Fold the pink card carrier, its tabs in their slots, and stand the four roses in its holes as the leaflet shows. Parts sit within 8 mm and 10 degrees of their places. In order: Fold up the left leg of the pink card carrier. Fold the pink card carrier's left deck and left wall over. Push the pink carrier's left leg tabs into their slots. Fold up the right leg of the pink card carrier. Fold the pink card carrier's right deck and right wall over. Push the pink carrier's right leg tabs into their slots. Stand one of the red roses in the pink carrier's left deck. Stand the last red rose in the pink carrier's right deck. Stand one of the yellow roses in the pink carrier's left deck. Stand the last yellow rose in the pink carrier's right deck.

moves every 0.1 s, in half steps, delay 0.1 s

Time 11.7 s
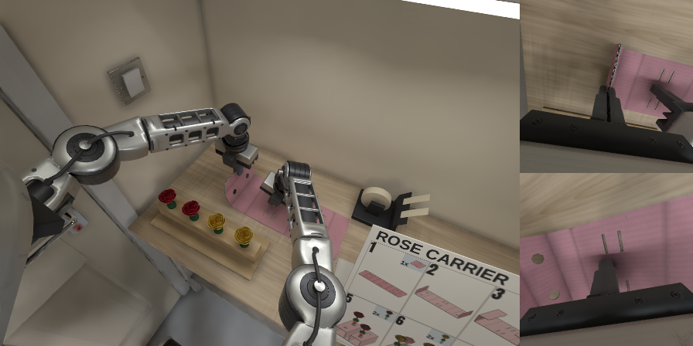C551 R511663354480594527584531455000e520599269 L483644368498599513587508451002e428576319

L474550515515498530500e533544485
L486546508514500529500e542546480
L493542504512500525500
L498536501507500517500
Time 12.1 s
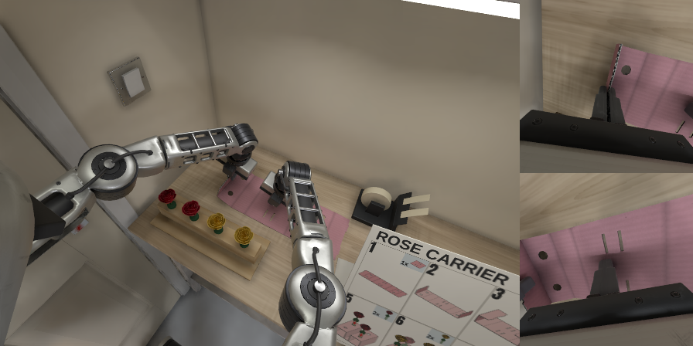C551 R511663354480594527584531455000e520599269 L478654371477594524583532454002e434584316

L500530500504498511500
L502522499
L502512499498500501515
L507508496496500493510
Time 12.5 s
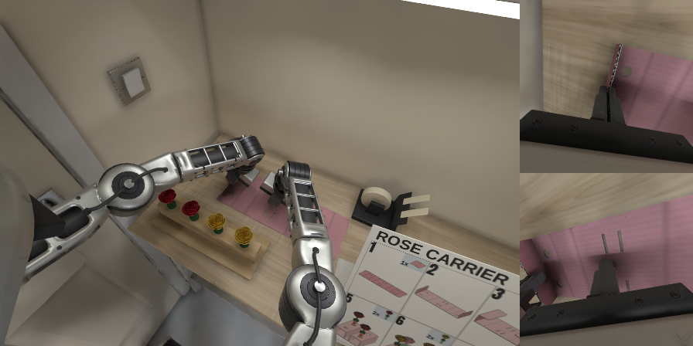C551 R511663354480594527584531455000e520599269 L478658371471592527580539455002e440591312

L514508492492498486521
L521506488485498479500
L524506486479500473517
L524506489476500467500
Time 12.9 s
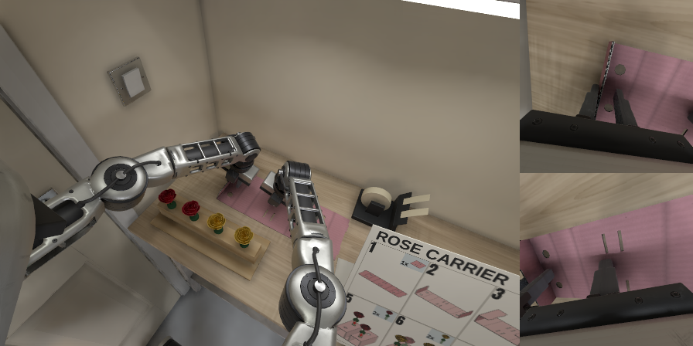C551 R511663354480594527584531455000e520599269 L480659370481596520585526453033e437590314

L522506490475500466500
L519506489477500467500
L516506491478500466500
L512508493477500465500
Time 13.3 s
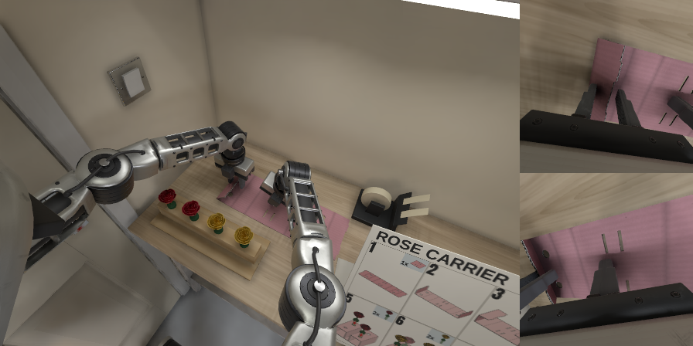C551 R511663354480594527584531455000e520599269 L483659368504600504588498452033e429590319

L510508494475500466500
L507508496476502467500
L505510497479502468481
L498512501485500479500
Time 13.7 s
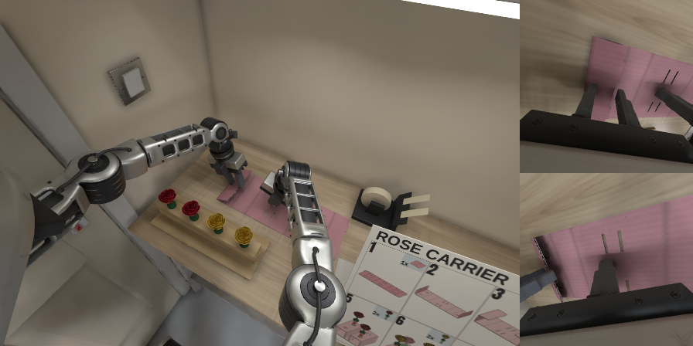C551 R511663354480594527584531455000e520599269 L483660368528595488583470454029e422594321

L488512507495500496482
L481508511505500513500
L481500511511502523500
L471496517513500527500
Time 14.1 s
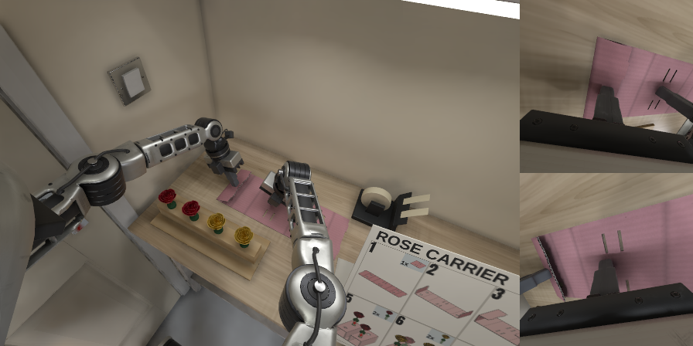C551 R511663354480594527584531455000e520599269 L481661369528595487583469454000e421596322

R499510498 L467494519512500525500
R502498499 L467502519508500518500
R503482498498502501500 L471510517504500511500
R513474495497500502500 L483516510503500505500
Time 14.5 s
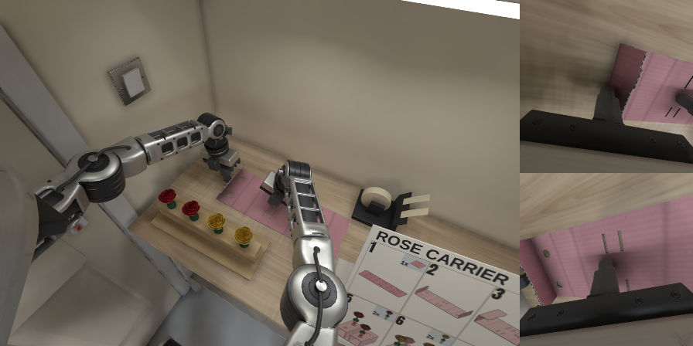C551 R511662354480594526584531455000e520599269 L474660373513599494587486452000e422593322

R527476487495498503500 L497518502
R549498474492498498500 L500514500
R564518463490498494500
R543530475
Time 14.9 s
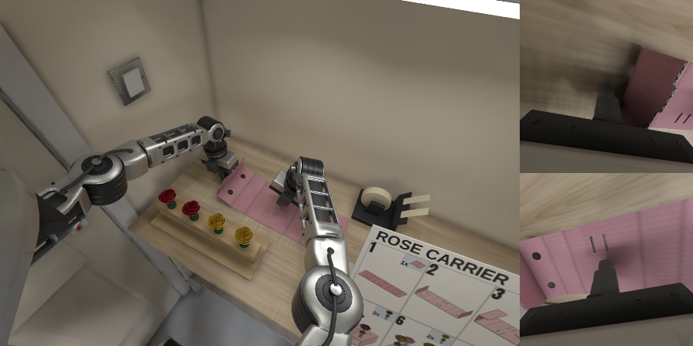C551 R519660350480596521584528454000e524597267 L472663374511599495587488452000e422595321

R514532492499500498500
R500520500 L500500500
hold
R500512500
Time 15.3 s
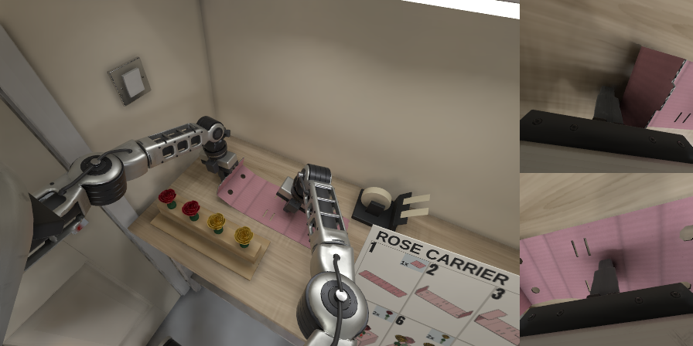C551 R523663348481596520585527454000e526599266 L472663374511599495587488452000e422595321

hold
L503500501
L511488498499500498500
L518476494498502497500
L515476494497502495500
L511482496494500494500
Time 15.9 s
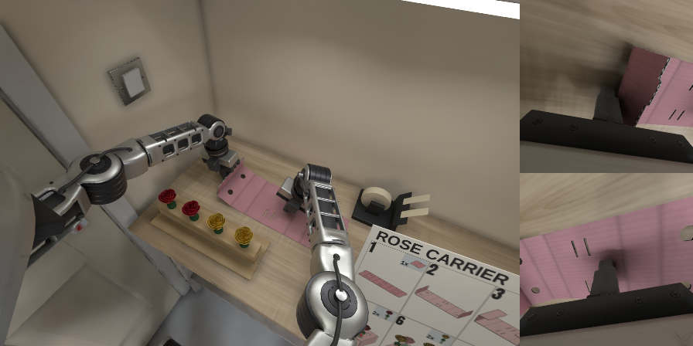C551 R523663348481596520585527454000e526599266 L474660373513599495586486451000e423593321

L515482494493500492500
L524480489496500493500
L530488485497500495500
L537500481
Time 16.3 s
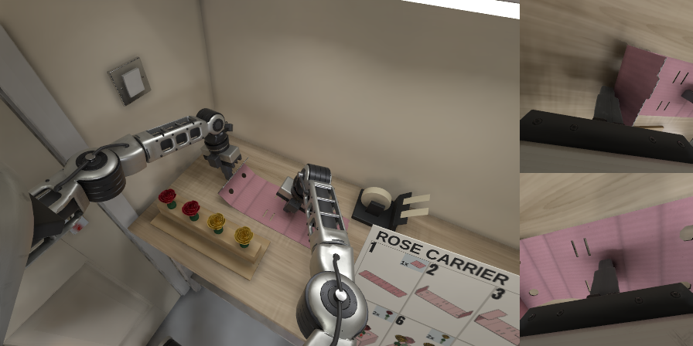C551 R523663348481596520585526454000e526599266 L477655372518598491586480452000e422592322

L541508479
L540508477
L534498483497500495500
L530492485494502490514
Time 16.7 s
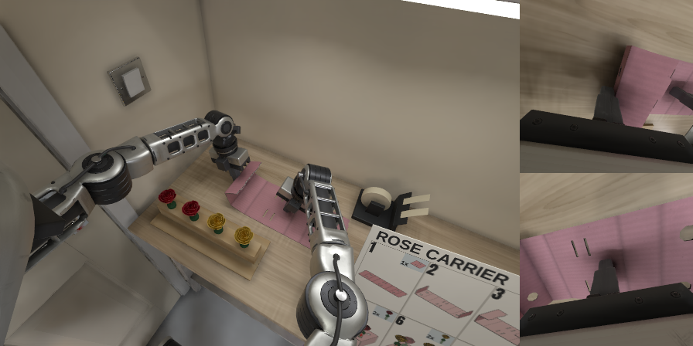C551 R523663348481596520585526454000e526599266 L484655368519598491585479452000e427592320

L529492486491502484510
L524496486489500481528
L517508490486500476500
L516516491486500471540
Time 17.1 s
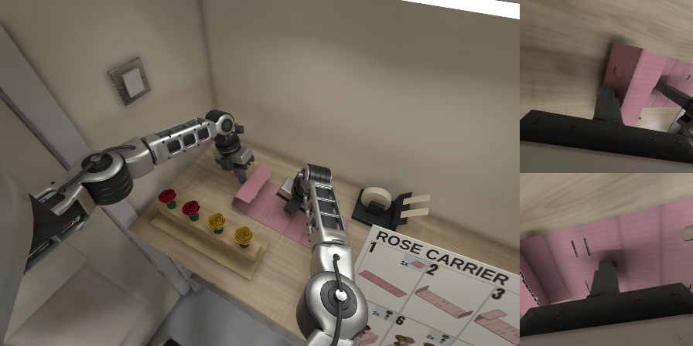C551 R523663348481596520585526454000e526599266 L489652365529595485583468454000e426592320

L512520493486500471522e478524506
L510520494486500471500e482524501
L512516493490498478496
L517508490494498485490
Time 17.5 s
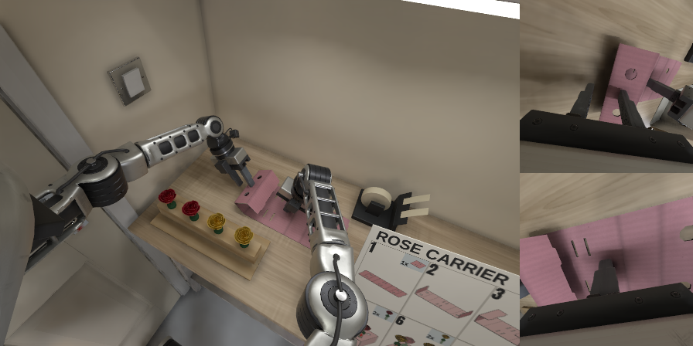C551 R523663348481596520585526454000e526599266 L491655364548584476573446458042e421597321

L524498486497500495500
L529492483500502504500
L529490483502502508500
L525492488502502508504
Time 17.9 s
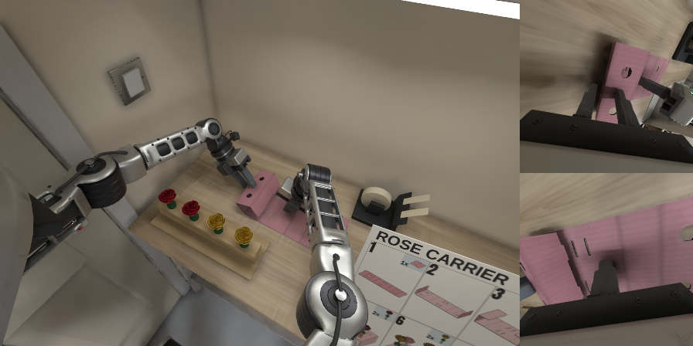C551 R523663348481596520585526454000e526599266 L495654362552581474571442460031e421598321

L524494489503502510500
L525496488504500511500
L525500488508500514500
L525506488513500518500
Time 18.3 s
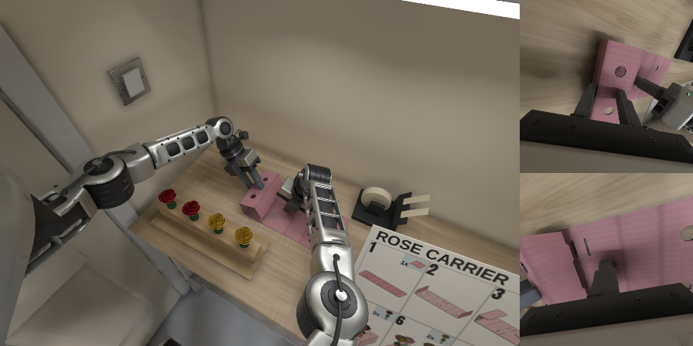C551 R523663348481596520585526454000e526599266 L500651359546585476574448458036e426595320

L524510489514498520500
L522510490512498516504
L522510490507498508500
L521512488502500499505
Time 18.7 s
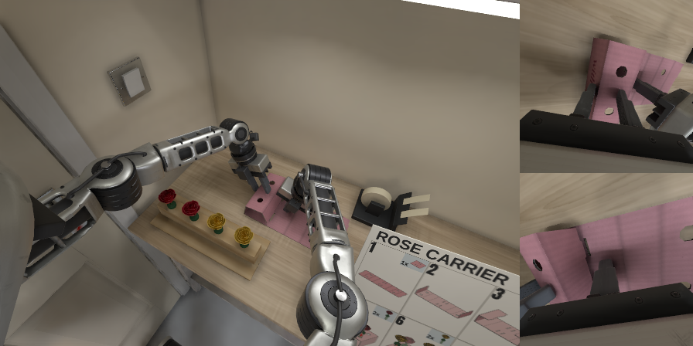C551 R523663348481596520585526454000e526599266 L504652357535592485581462455036e432592317

L519514489501500497500
L518514492501500497500
L513510495
L506506499498500497500
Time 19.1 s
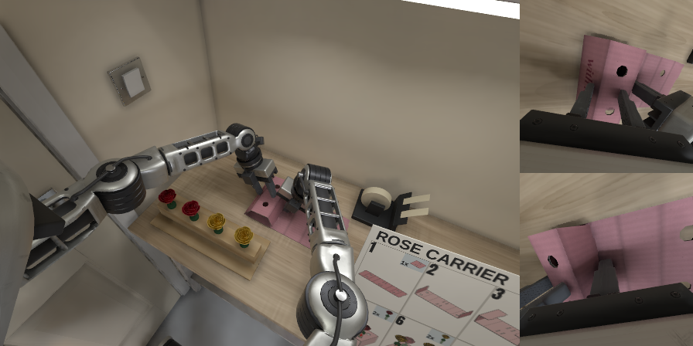C551 R523663348481596520585526454000e526599266 L508653354535593486581462454042e434593316

L498498504492500491500
L489492509487502482497
L480490514487502482500
L478494513490502487497
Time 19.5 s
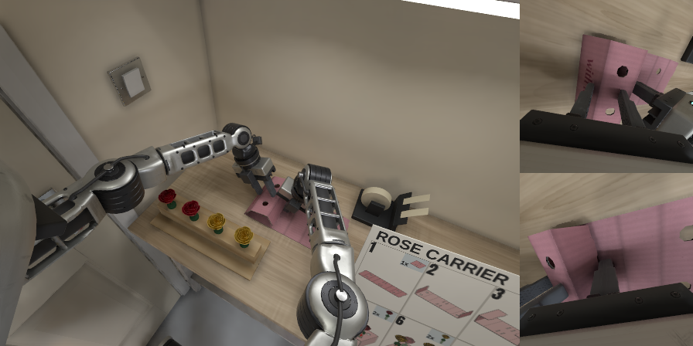C551 R523663348481596520585526454000e526599266 L507653355541589481578455456039e431594317

L481500511497500499500
L485506511504500511500
L491506508506500515500
L496506505508500514500
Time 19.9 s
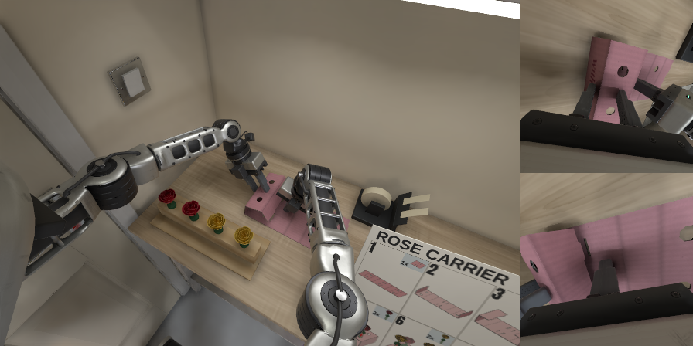C551 R523663348481596520585526454000e526599266 L502651357543588479576452457037e429594319

hold
hold
L499504503
hold
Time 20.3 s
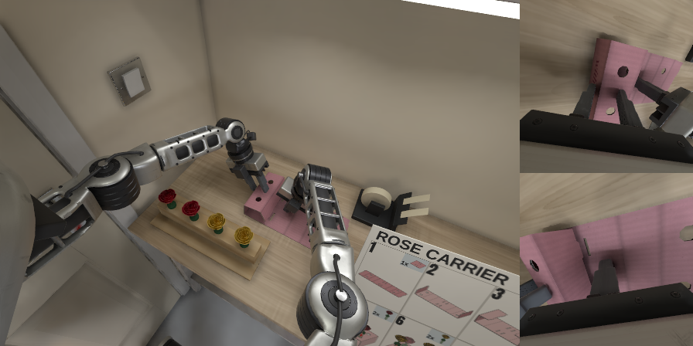C551 R523663348481596520585526454000e526599266 L502652358538591482579458455037e430593318

hold
R497500499 L499504503501498502500
R494490501498502501500 L498506504
R480492505500500507500 L498504504501500502500
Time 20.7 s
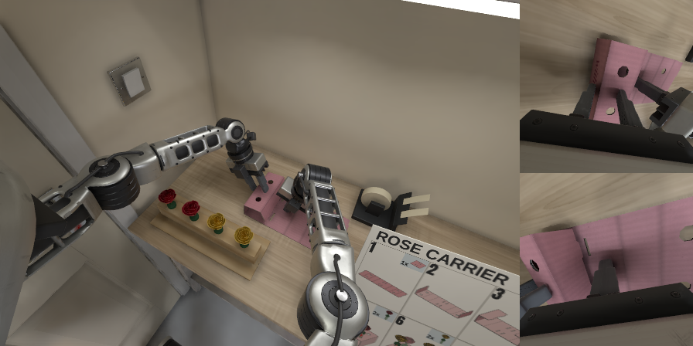C551 R523663348481596520585526454000e527599266 L502652358537591482579458455037e430593318

R464498509504500514500
R467502510505500516500 L499508503
R476500511506500510500 L498512501
R483502510506500506500 L498512501
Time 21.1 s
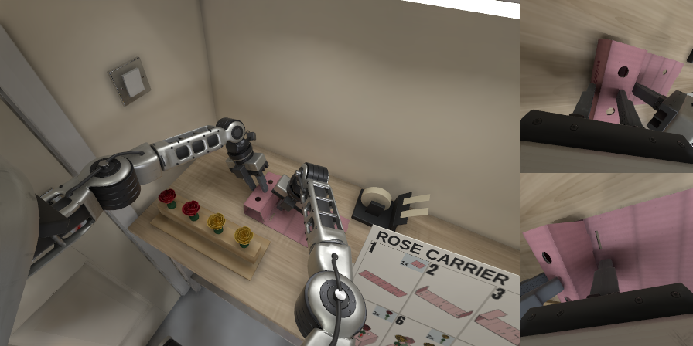C551 R517662349473594522582534454000e525599266 L502652358537591482579459455037e430594318

R488502507
R491500505501500502500
R491500505 L500508500
R491500505
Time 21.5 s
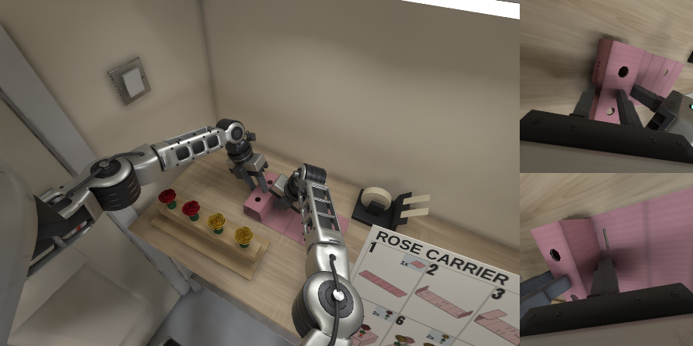C551 R515662350471593524581537455000e525600266 L501653358537591482579459455037e430594318

R491500505
R490500506502500499500
R490500506
R493502504
